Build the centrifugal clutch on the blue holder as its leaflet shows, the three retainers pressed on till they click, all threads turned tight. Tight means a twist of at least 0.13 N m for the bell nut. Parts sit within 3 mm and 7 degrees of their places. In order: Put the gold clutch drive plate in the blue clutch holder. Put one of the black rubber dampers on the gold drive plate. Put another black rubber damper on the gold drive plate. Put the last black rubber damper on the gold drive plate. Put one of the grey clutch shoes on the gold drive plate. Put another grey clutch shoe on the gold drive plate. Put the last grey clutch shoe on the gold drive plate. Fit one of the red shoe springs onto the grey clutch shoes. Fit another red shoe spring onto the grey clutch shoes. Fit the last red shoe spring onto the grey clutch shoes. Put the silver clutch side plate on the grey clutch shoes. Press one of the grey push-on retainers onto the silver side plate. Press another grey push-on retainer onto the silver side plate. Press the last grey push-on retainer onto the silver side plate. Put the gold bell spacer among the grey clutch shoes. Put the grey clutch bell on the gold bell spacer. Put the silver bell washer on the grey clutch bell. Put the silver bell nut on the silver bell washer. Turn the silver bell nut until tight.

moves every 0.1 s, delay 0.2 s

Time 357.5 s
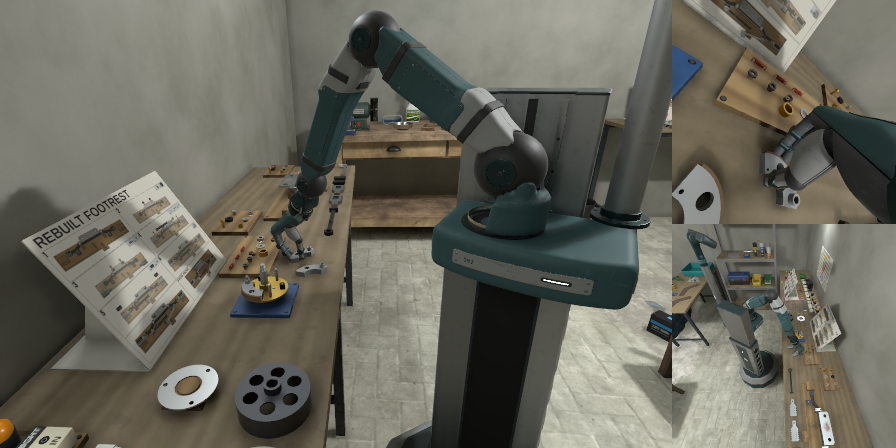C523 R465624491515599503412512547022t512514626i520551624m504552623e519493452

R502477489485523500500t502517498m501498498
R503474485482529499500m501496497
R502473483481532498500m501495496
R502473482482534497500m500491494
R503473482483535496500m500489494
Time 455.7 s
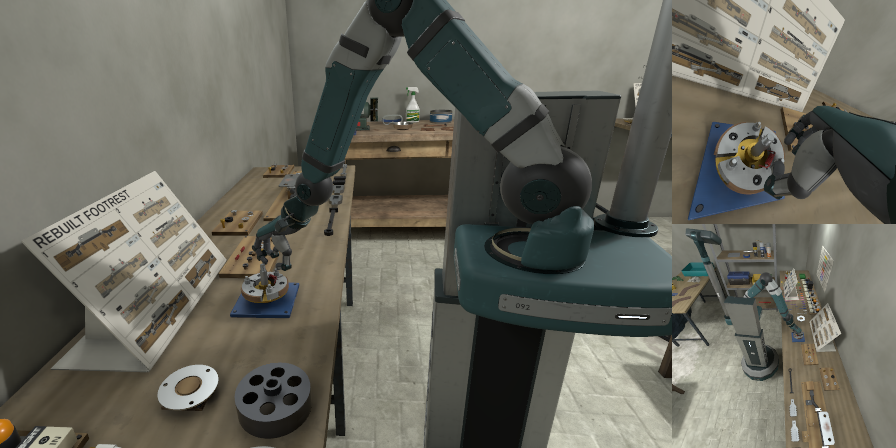C523 R460610446494599492422500563019t517523606i517571608m506543574e526481413

hold
R500503499
R500505499499501501500
R500508499499502501500
R501509498499502501500
R501509499
R500508500500501501500
R499506500
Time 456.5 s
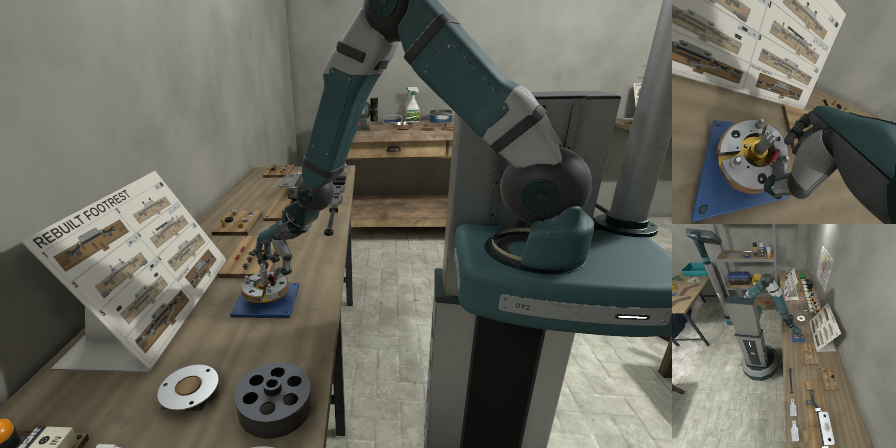C523 R460613446493599491423500564019t517523606i517571608m506543574e524483414

R500504500500500500500
hold
R500501500
hold
hold
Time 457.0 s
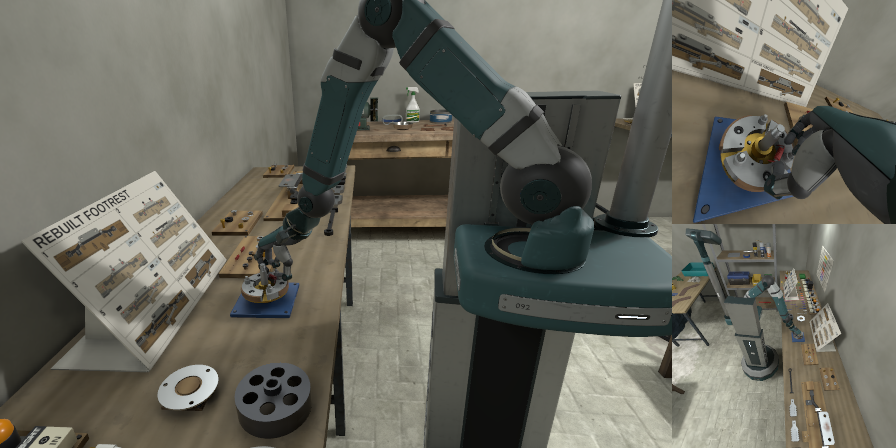C523 R460616446492599491424500565019t517523606i517571608m506543574e522485415

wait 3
Rt500505500i500494499
hold
hold
Rt500498500i500499500
Rt500500499i501498499m500500499
Rt500502499i501497499m500500497
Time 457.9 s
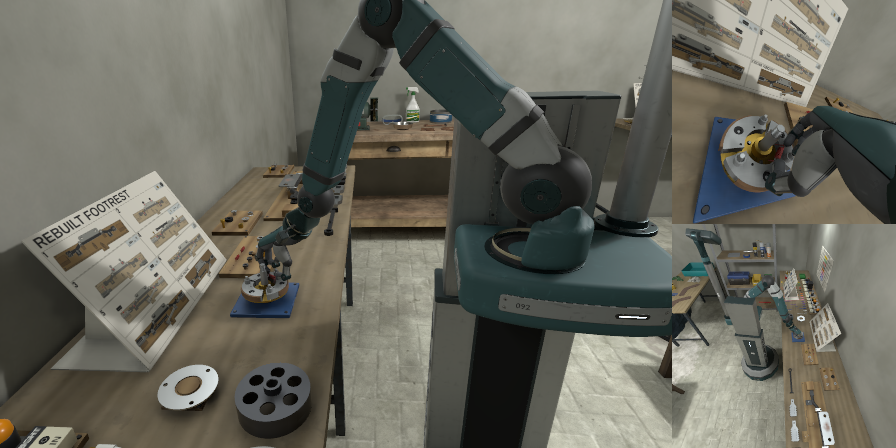C523 R460616446492599491424500565014t517526607i517567608m506543574e522485415

Ri501497499
Rt500504499i500496499m500500497
Rt500504499i500495499m500500497
Rt500505498i500494498m500500497
Ri501494498m500500497
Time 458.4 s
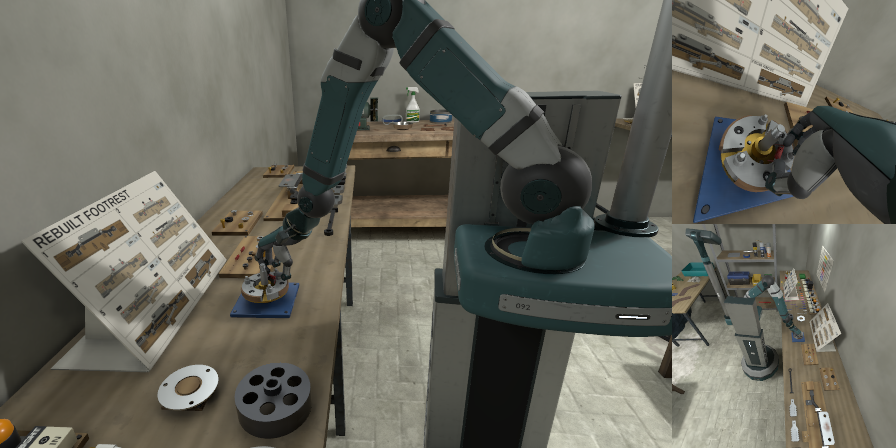C523 R460616446492599491424500565013t517526607i517566608m506543570e522485415

R500500500
R500499500m500500497
R500497500
R500495500m500500497
R500491500
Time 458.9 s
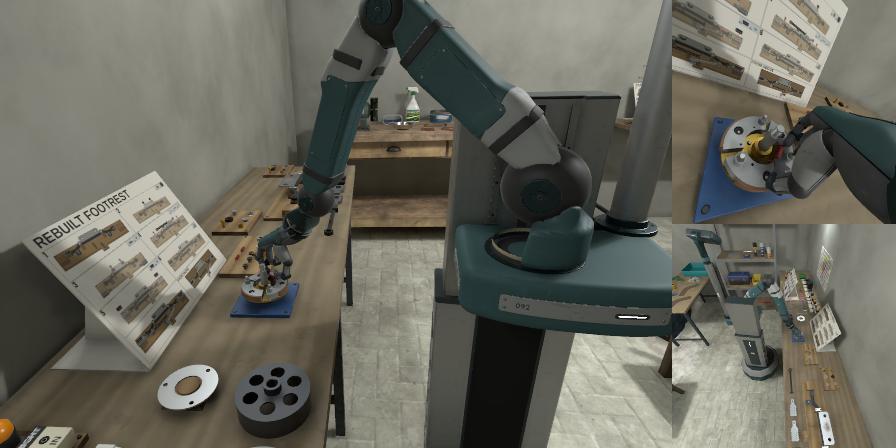C523 R460615446492599491424500565013t517527607i517566608m506543566e523485415

R500485500
R500477499m500501499
R500470499
R500470497502496499500
R498476493505491498500
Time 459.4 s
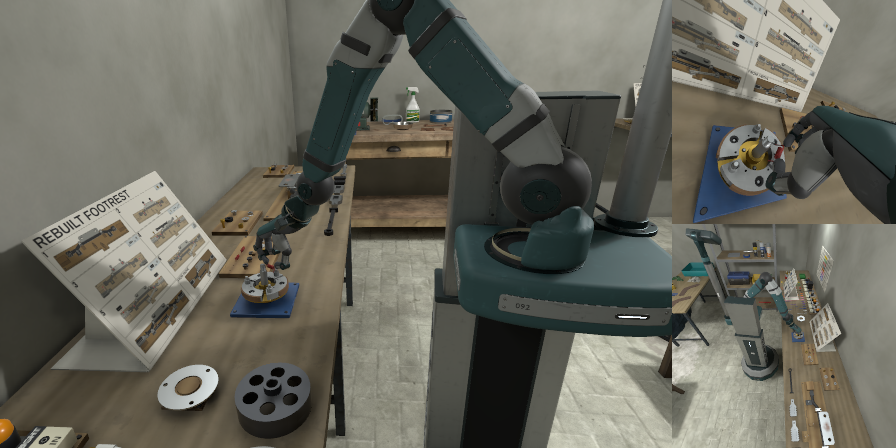C523 R460605446492599491424500565013t517527607i517566608m506544563e528479411

R497485490508487497500
R497493489509486497500
R497498489509486497500
R496499488509486498500
R497500488509486498500
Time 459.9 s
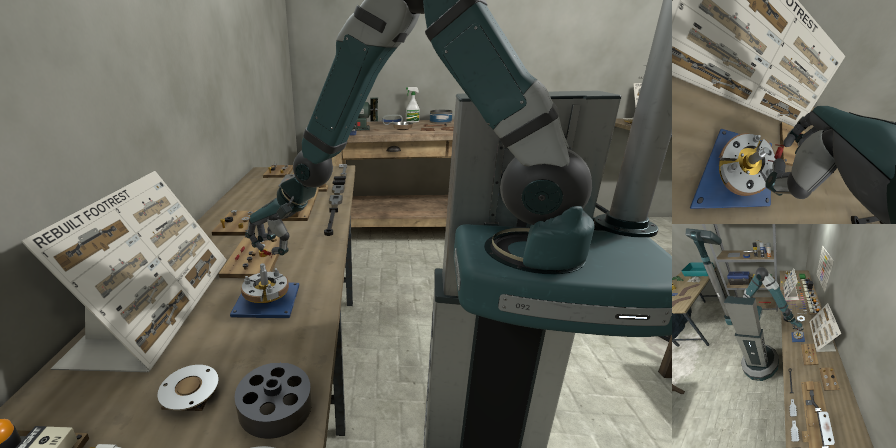C523 R459598442497600503411496546014t517527607i517566608m506544563e532474406

R497500488509486497500
R497500488509486497500
R497500488509486498500
R497500487509486498500
R498501487509486498500
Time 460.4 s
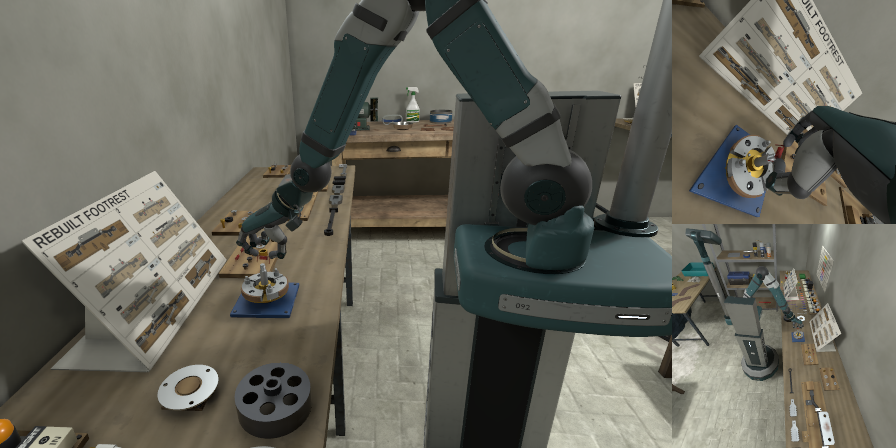C523 R458598436498598520402494520014t517527607i517566608m506544563e532474403

R498501488509486498500
R497500488510486498500
R497500488510486499500
R498501488510486499500
R499501489509488498500
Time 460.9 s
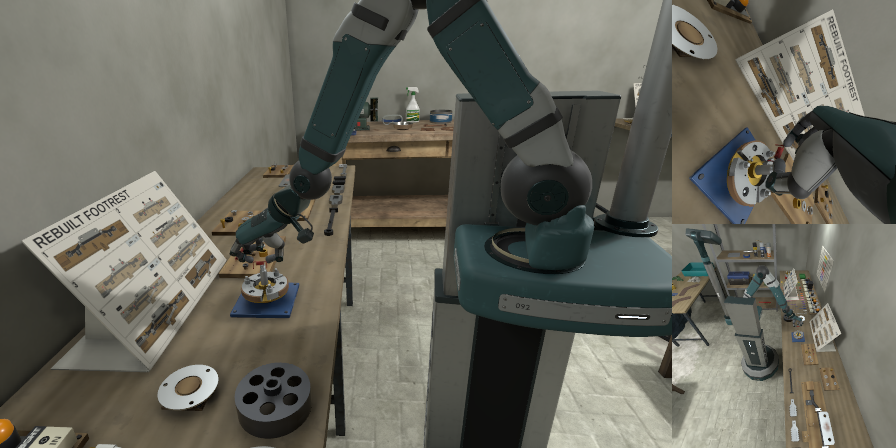C523 R457598430494593537400496493014t517527607i517566608m506544563e531473400

R499501490507489499500
R498500492506491499500
R499500494505493499500
R499500496503496500500
R500501498501498500500
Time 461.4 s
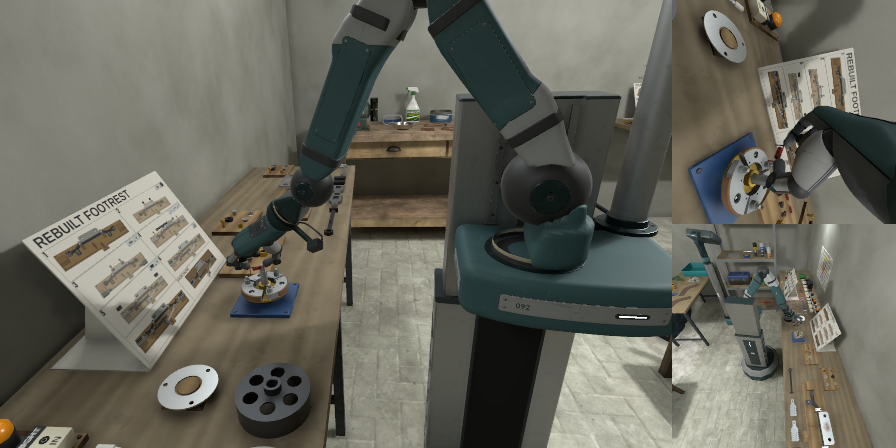C523 R456598426488587548403501474014t517527607i517566608m506544563e530473398

hold
hold
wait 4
B496500503
B484500512
B468499524
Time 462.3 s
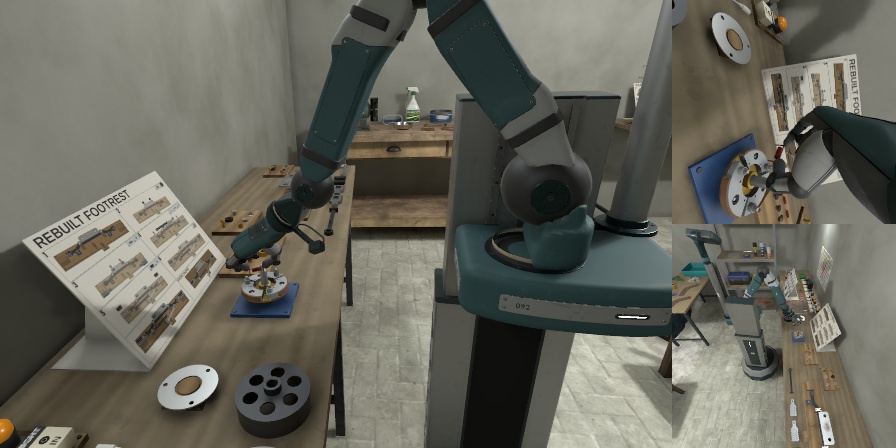C523 R456598426487586549404501473014t517527607i517566608m506544563e530474398

B456499534
R500499501 B451498537
B454498535
R500500499 B464499527
B480500513
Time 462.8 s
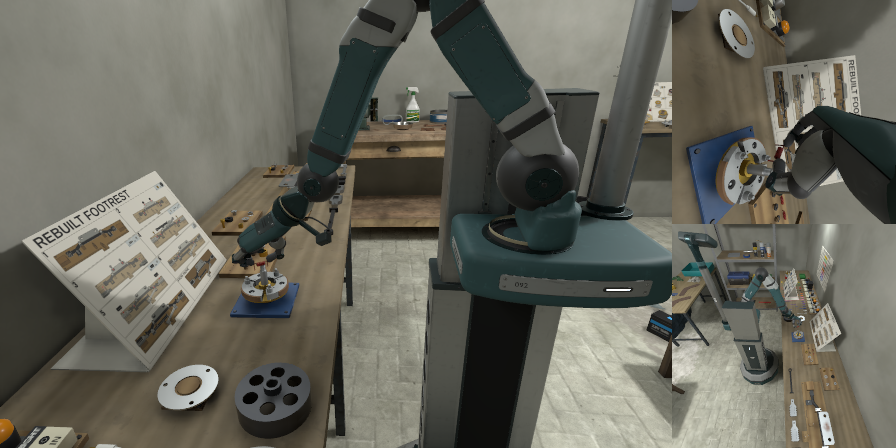C523 R457598433482587547407501463014t517527607i517566608m506544563e534473414

hold
hold
hold
R500500502
hold
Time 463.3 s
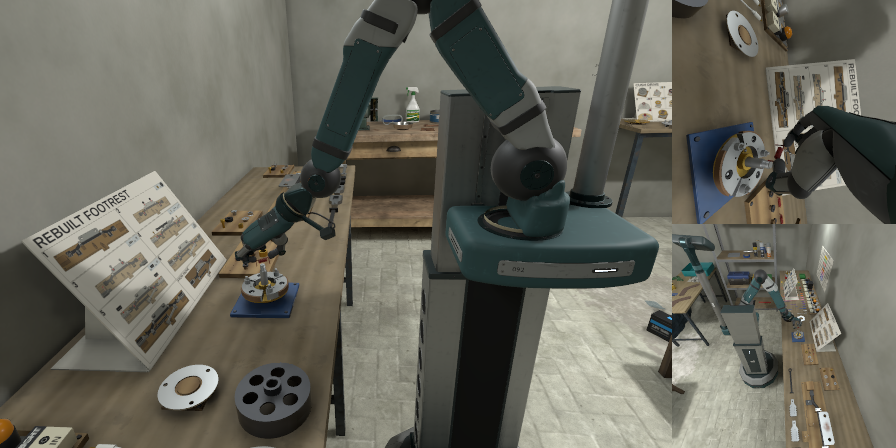C523 R457598435480586546409501459014t517527607i517566608m506544563e535473418

hold
hold
hold
R501509500
R501518499501499501500
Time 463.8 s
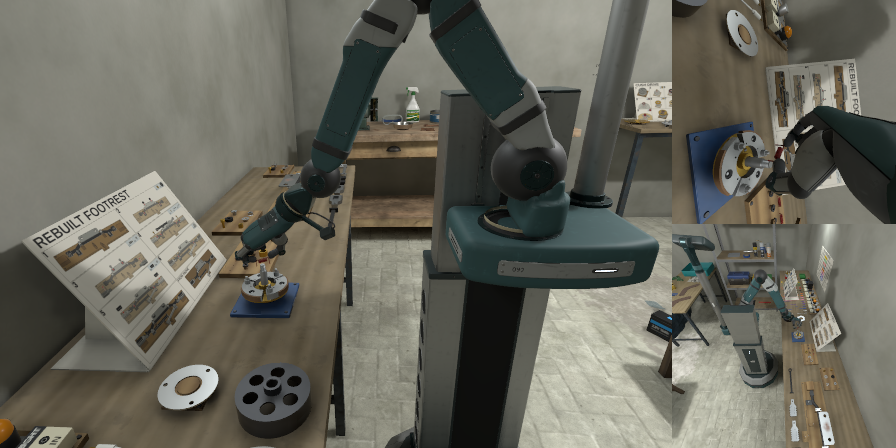C523 R457598436480586546409501460014t517527607i517566608m506544563e535474418

R501523498501499502500
R502524498
R502520499501500501500
R501515499501499501500
R501508499
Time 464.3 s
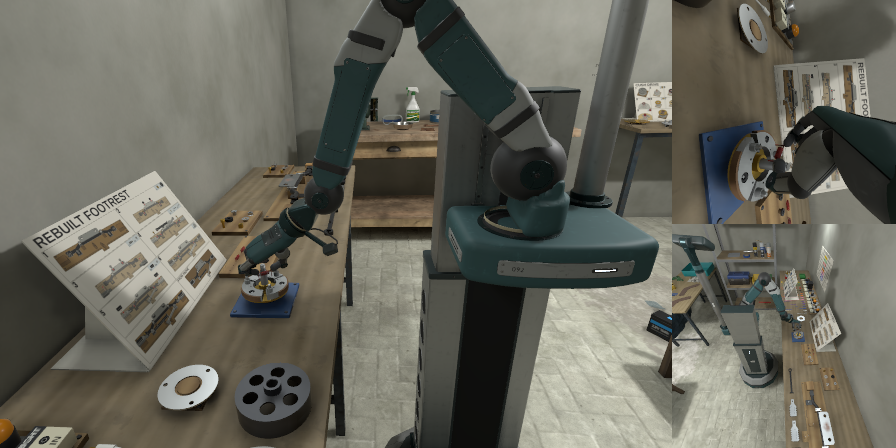C523 R458608435479586547409500459013t517527607i517566608m506544563e526480420

hold
R500500500
hold
hold
hold
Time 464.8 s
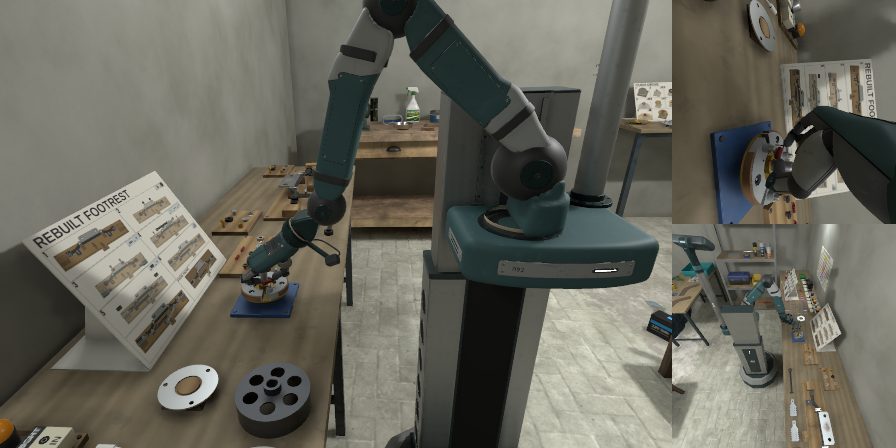C523 R458611435478585547409500458013t517527607i517566608m506544563e524482420

hold
R500500500499501499500
R499500500499501498500
R499500500499500497500
R499500500499500497500
R500500501499500497500
R500500501499500497500
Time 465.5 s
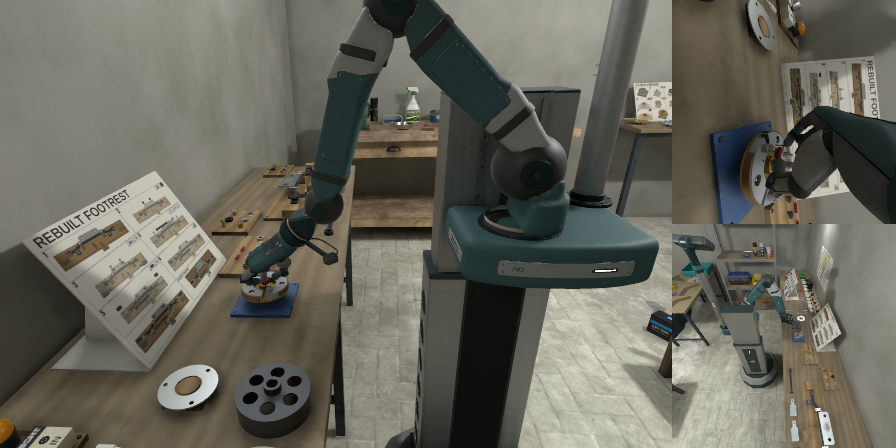C523 R458611435481586546409502459013t517527607i517566608m506544563e525481420

R499500500499500497500
R499500500499500497500
R499500500499500497500
R499500501499501497500
R499500500499501497500
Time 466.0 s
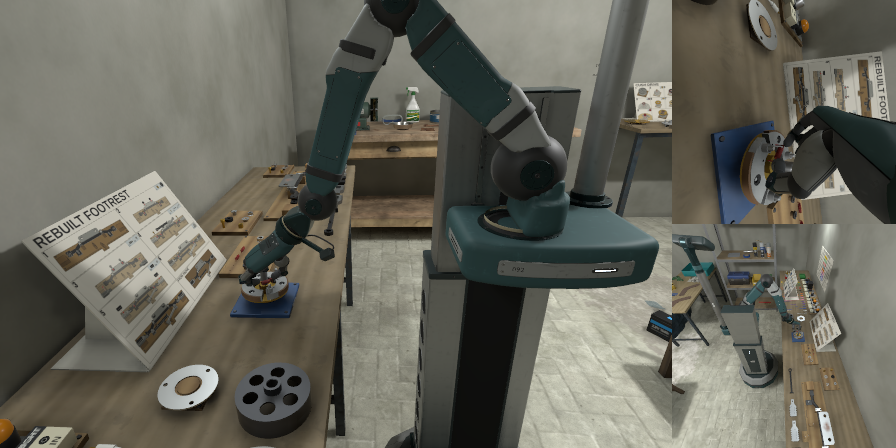C523 R458611435486588545409506459013t517527607i517566608m506544563e525481420

R500500500499500497500
R500500500499500497500
R499500500499500497500
R499500500
R500502500
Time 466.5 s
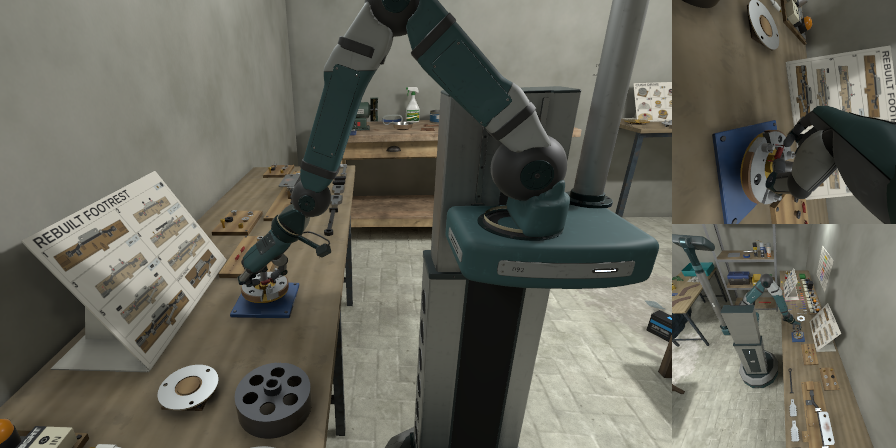C523 R457612435491589544409511460013t517527607i517566608m506544563e525481420

hold
R500502500
hold
hold
hold
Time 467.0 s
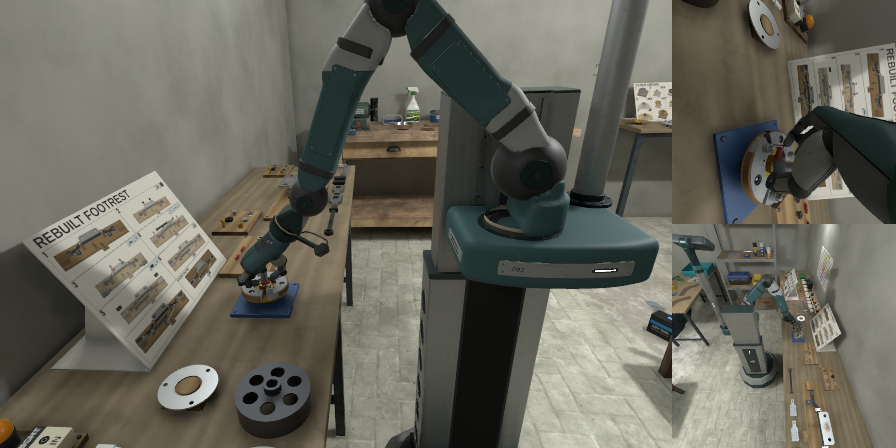C523 R457612435492590544409512460013t517527607i517566608m506544563e525481420

R500501500
R500502500
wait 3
R500501500
hold
Rt500504499i501493497m500501499
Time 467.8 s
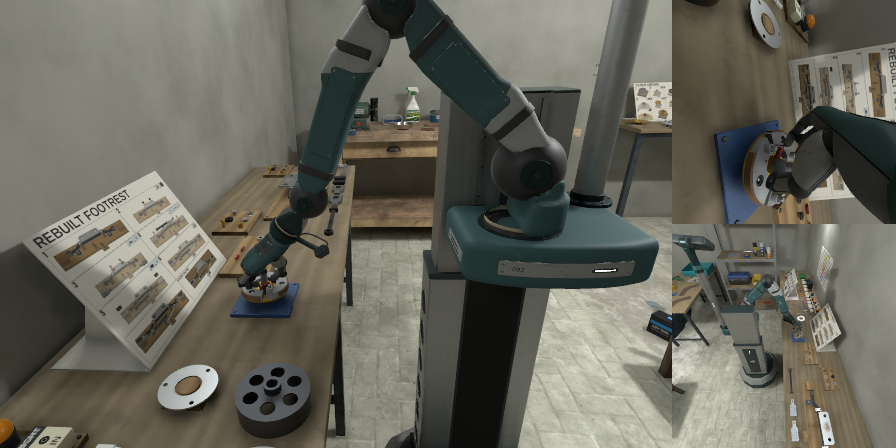C523 R457613435492590544409512460013t517527607i517566608m506544563e524482420

hold
hold
hold
R501501500
hold
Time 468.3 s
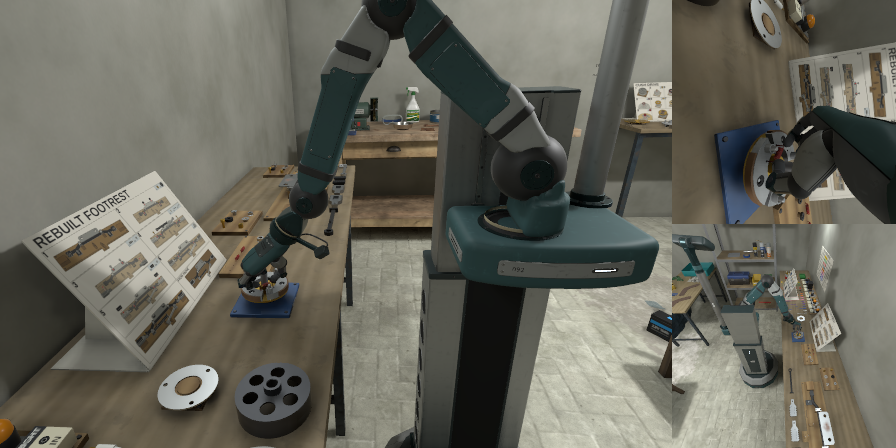C523 R457613435492590544409512460014t517526607i517565608m506545562e524482420

hold
hold
R499500500500500499500
R499499501499500498500
R500499501499501497500
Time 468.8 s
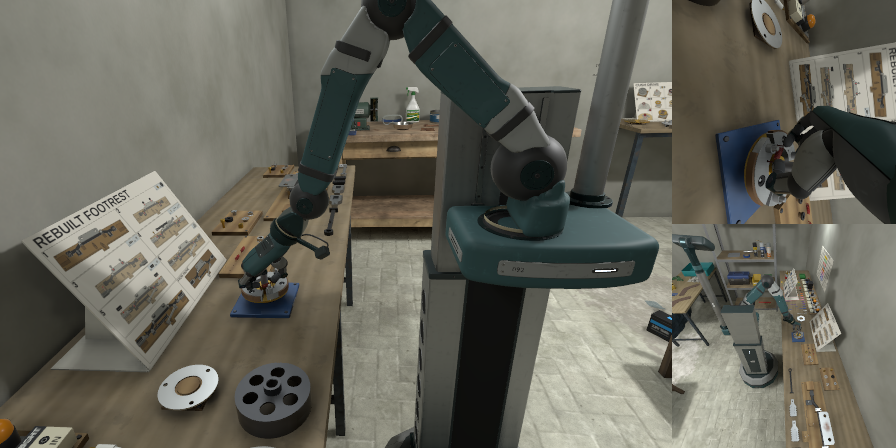C523 R457614435493590544409512460014t517526607i517565608m506545562e524482420

R500499501499501497500
R499500500499500497500
R499500500500500497500
R500500500500500499500
R501499500500500502500
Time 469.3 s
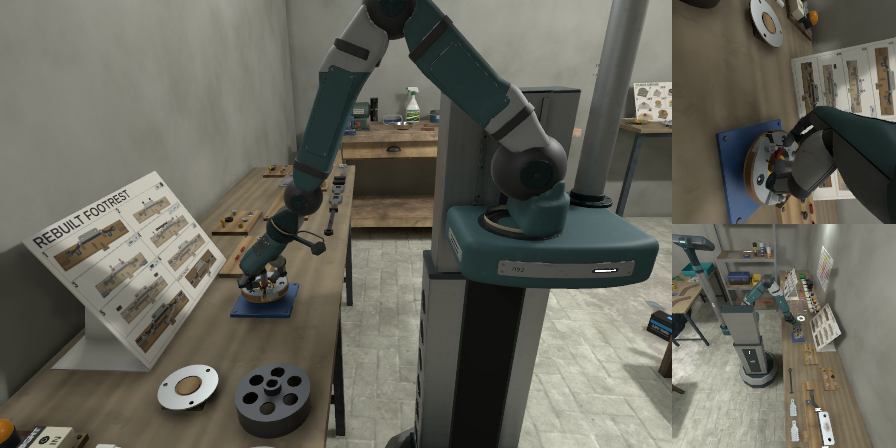C523 R457613435497590543410516460014t517526607i517565608m506545562e524482420

R501499500501500503500
R501500500501500503500
R500501500501500502500
R500501500501500502500
hold
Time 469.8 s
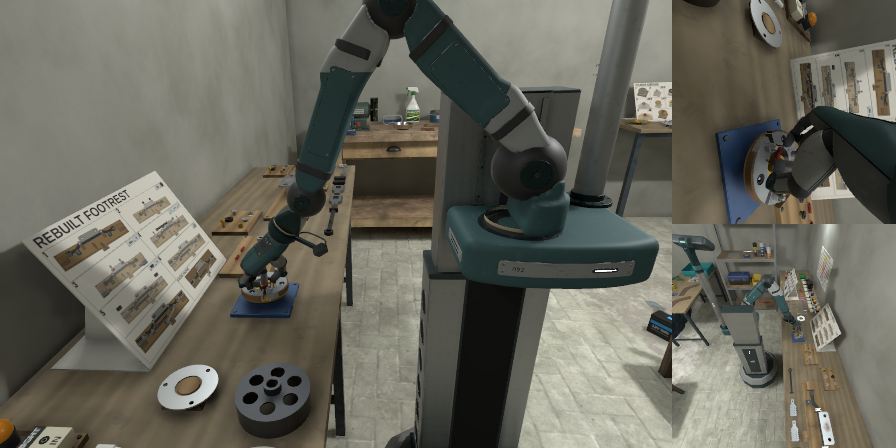C523 R457613435494590543409513460014t517526607i517565608m506545562e524482420

hold
hold
R501500499500500502500
R501500499501500503500
R501500500501500503500
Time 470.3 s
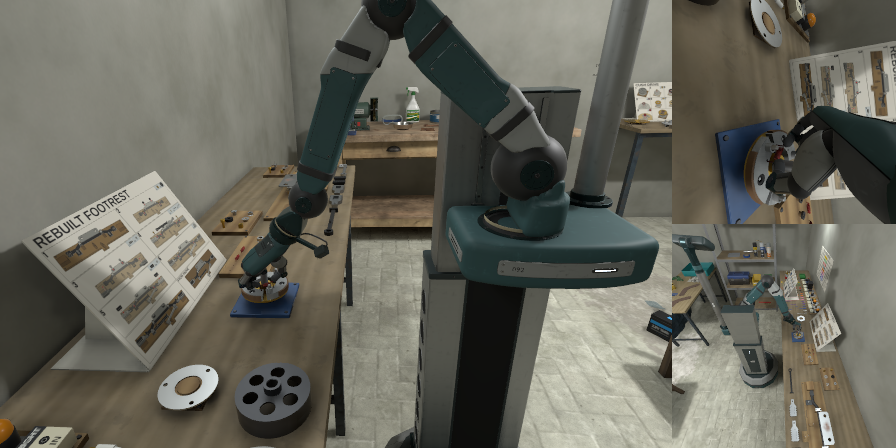C523 R457613435492590544409512460014t517526607i517565608m506545562e524482420

R501500500501500503500
R501500500501500503500
R501501500501500503500
R501501500501500503500
R501501500501500503500
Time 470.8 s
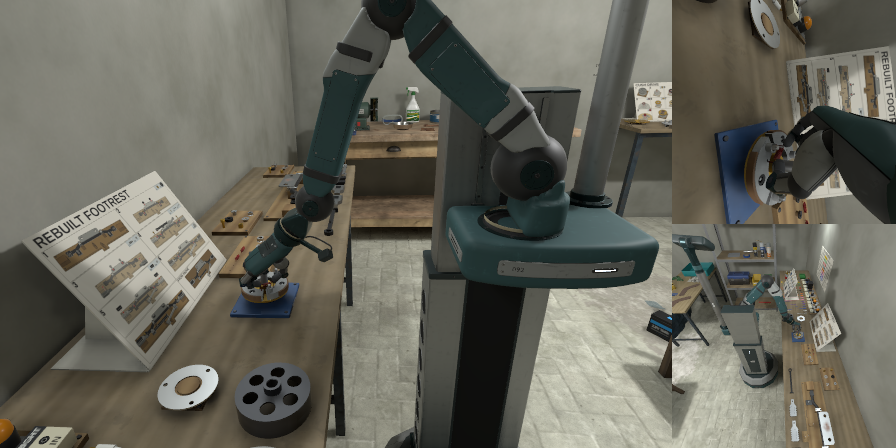C523 R458613435487588545409507460014t517526607i517565608m506545562e524482420

hold
hold
hold
R500501500500500499500
R499501500500500498500
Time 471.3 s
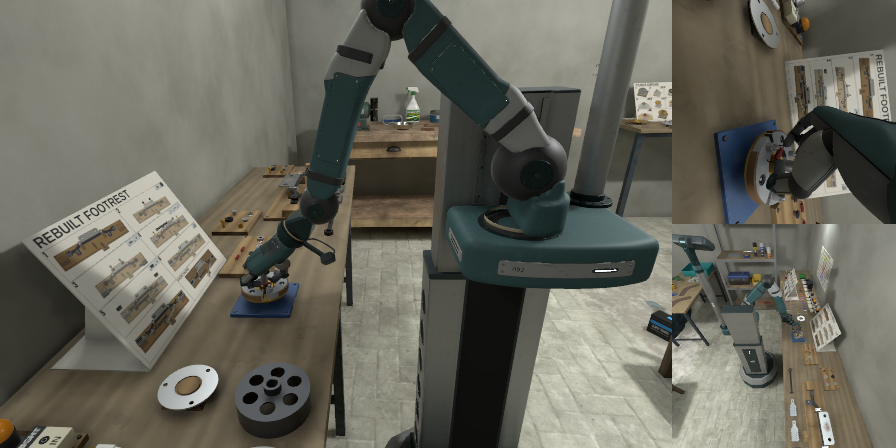C523 R458613435484588546409504460014t516526607i517565608m506545562e524482420

R499501500499500497500
R499500500499500496500
R499500500499500497500
R499500500499500497500
R499500500499500497500
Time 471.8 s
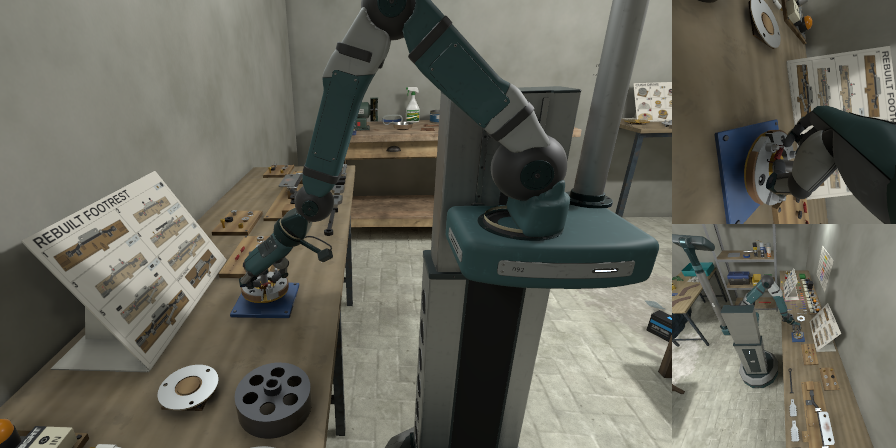C523 R458613435489589545409509460014t517526607i517565608m506545562e524482420

R499500500499500497500
hold
Rt501505497i501495498
hold
hold
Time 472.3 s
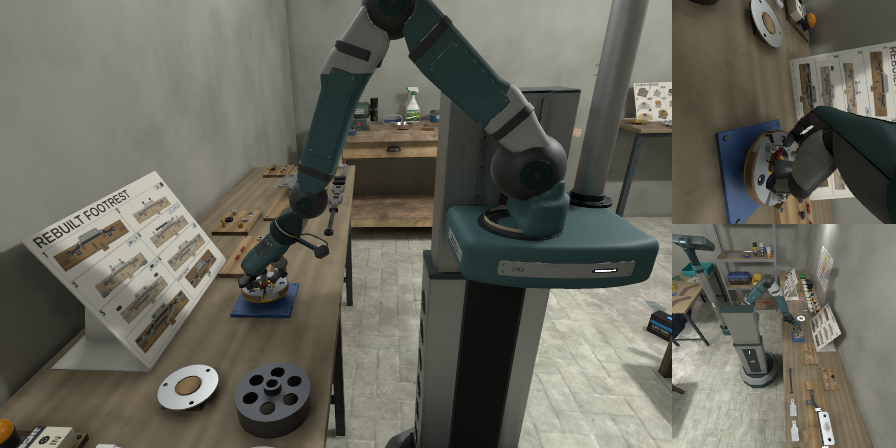C523 R457613435493590544409512460014t517526607i517565608m506545562e524482420

hold
R500499500499501499500
R500499500499501498500
R499499500499501498500
R499500500499501498500
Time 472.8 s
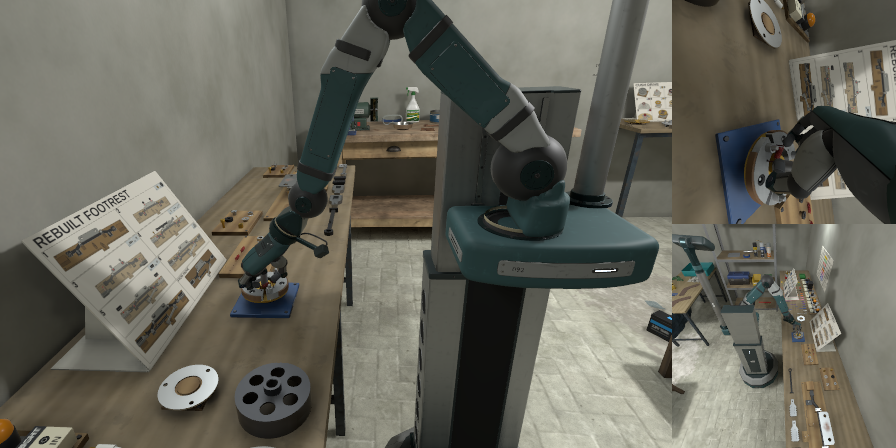C523 R457613435494590543409513461014t517527607i517566608m506545562e524482420

R500500500498502499500
R500500501498503500500
R500500501498502500500
R500500500499502500500
R500500500498502500500
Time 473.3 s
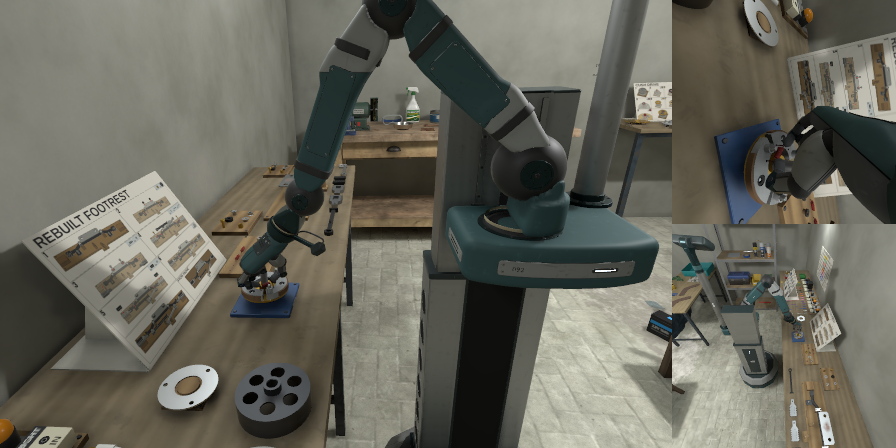C523 R457613435497591541408514464014t517527607i517566608m506545562e524482420

R500500500498502500500
hold
hold
R500500500500500500500
hold
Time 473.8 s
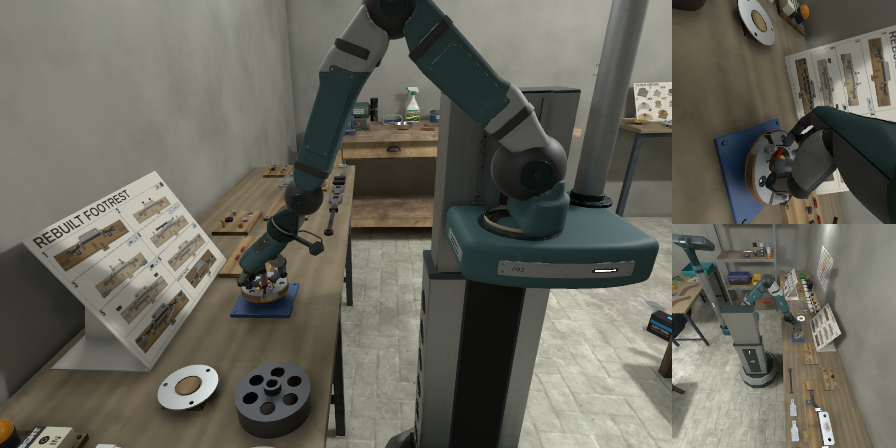C523 R457613435499592539407513466014t517527607i517566608m506545562e524482420

hold
hold
R500500501
hold
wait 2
R500501500
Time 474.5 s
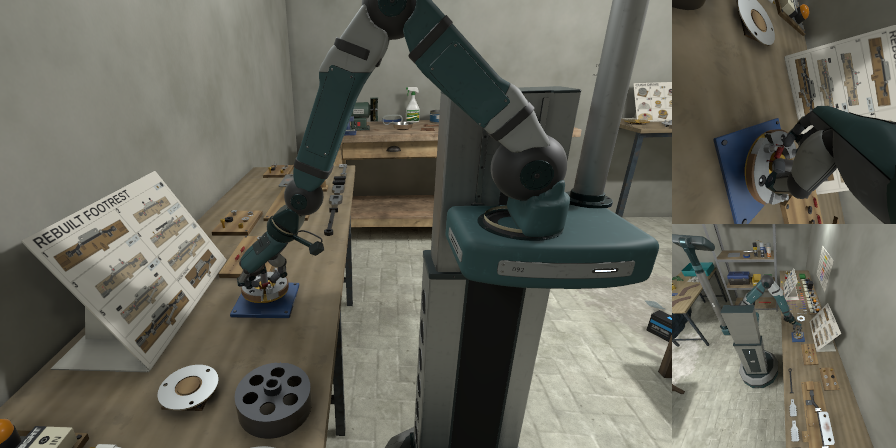C523 R457613435499592539407513466014t517527607i517566608m506545562e524482421

hold
R501501500
hold
R500500500
hold
hold
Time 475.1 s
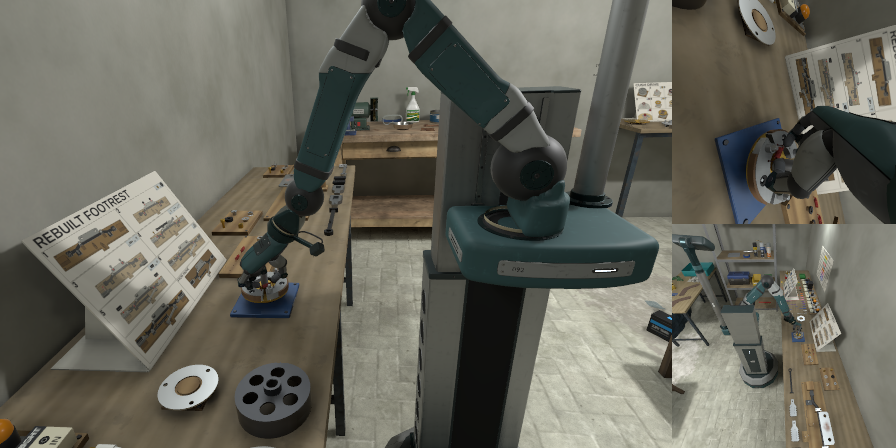C523 R458614435499592539407513466014t517527607i517566608m506545562e524482421

hold
R500501500
hold
hold
hold
R501500500500500501500
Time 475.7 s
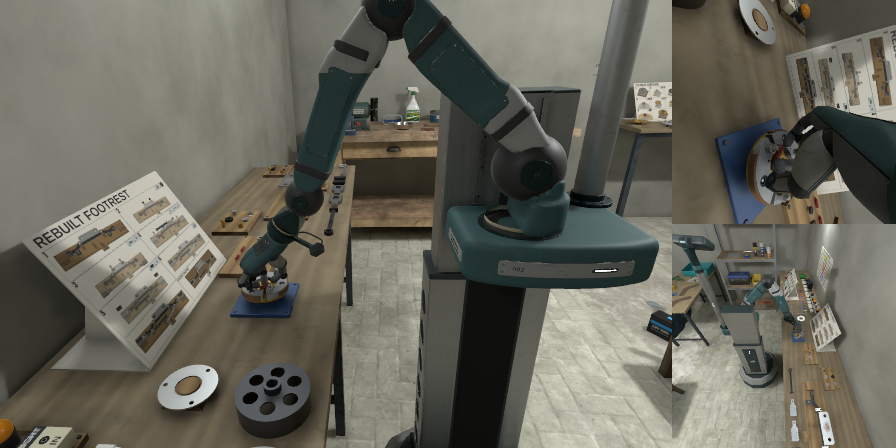C523 R458614435499592539407513466014t517527607i517566608m506545562e524482421

R501500500500500502500
R501500500500500502500
R500500500501500503500
R500500500
R501500500501500502500
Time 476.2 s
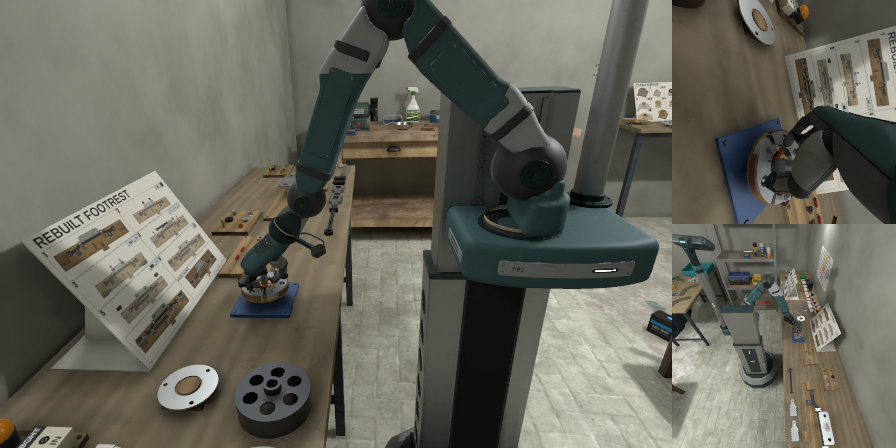C523 R458614435496592539407511466014t517527607i517566608m506545562e524482421

R501500500501500503500
hold
R501501500500500501500
R500500500
R500500500
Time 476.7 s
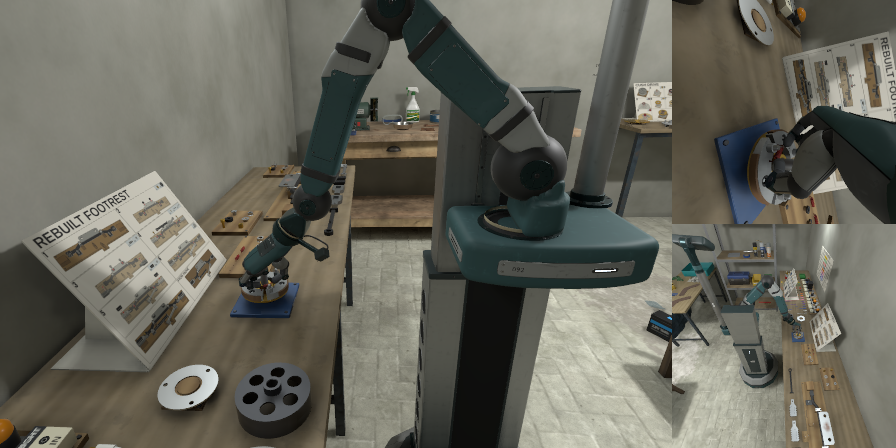C523 R458614435492591540406507466014t517527607i517566608m506545562e524482421

hold
hold
R500500500500500501500
R500500500501500503500
R501500499501500503500
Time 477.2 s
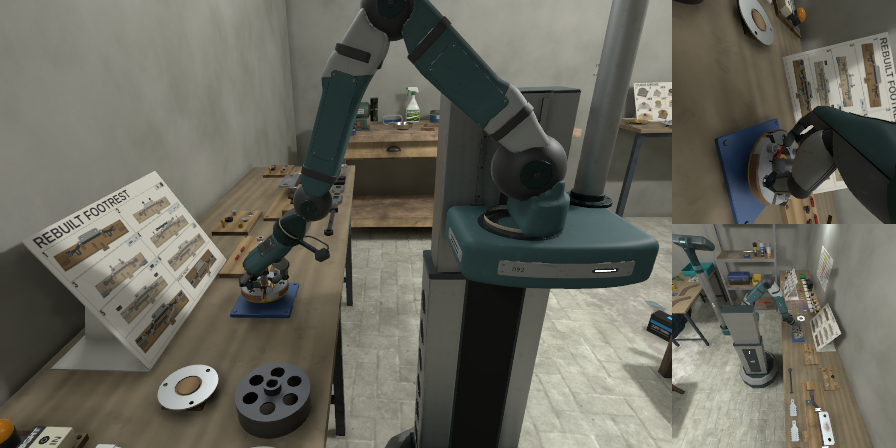C523 R458614435492591540406507466014t517527607i517566608m506545562e523482421

R501501499501500503500
hold
R501501500501500502500
hold
hold
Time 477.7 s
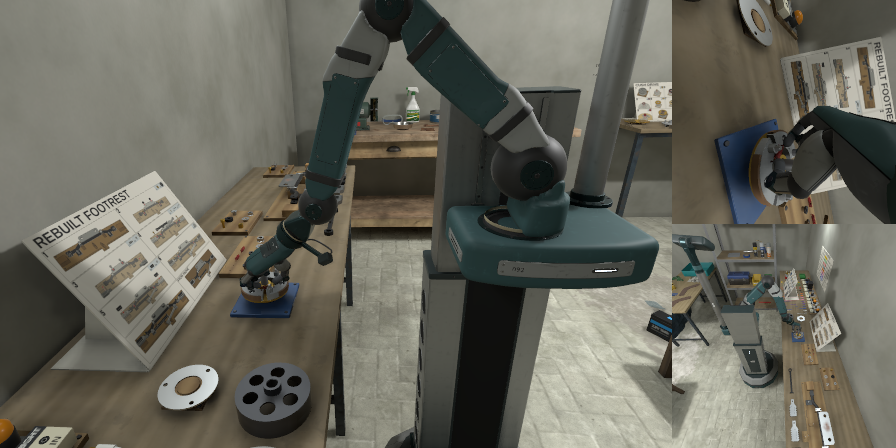C523 R458614435487590541406503466014t517527607i517566608m506545562e523483421

R500500500500500500500
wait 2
Rt500502499i500497499
Rt501500500i500499500
Rt500498500i500502500
Rt500496500i500504500
Rt499496500
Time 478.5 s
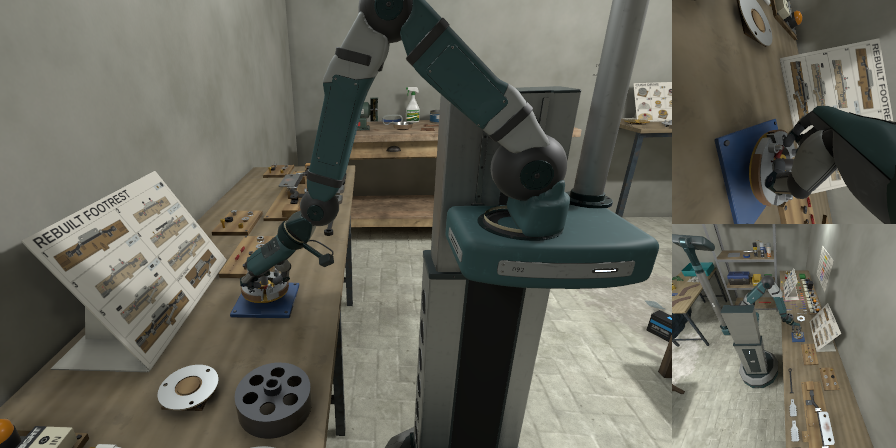C523 R458615435486590542406502466014t518527607i517566608m506545562e523483421

Rt499498500i499503500m500499505
Rm500499506
Rm500500506
Rm500500506
Ri500500499m500500505
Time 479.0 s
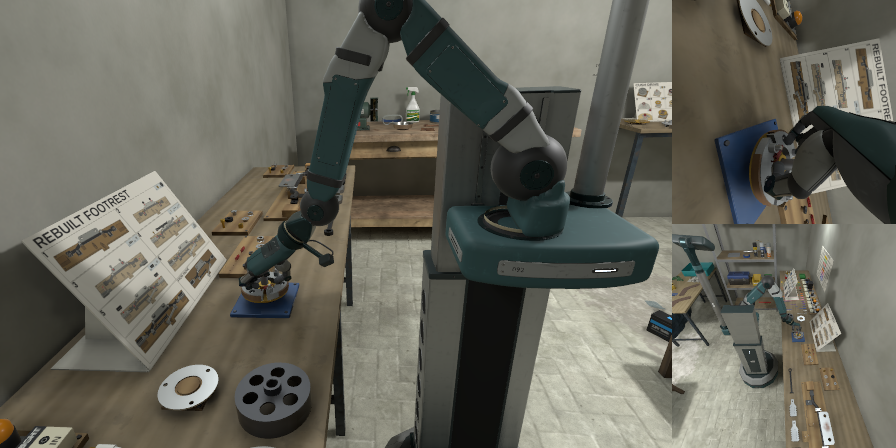C523 R458615435486590542406502466019t517523607i517570608m506544567e523483421

Rm500499505
hold
hold
R496489499496504502500
R491478498491510504500
